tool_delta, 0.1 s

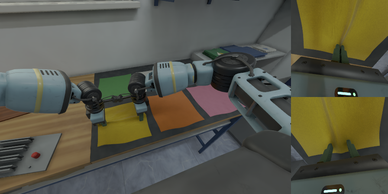R -30 471 334, 1 100 0, -29 0 96, 45. L -209 471 283, -1 100 0, 30 0 -95, 2. Base. Head -18 45. Camera 484, 0 71 71, 100 0 0

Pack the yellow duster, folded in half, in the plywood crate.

R500500503501500500501 L500500502500500500502 B500500500
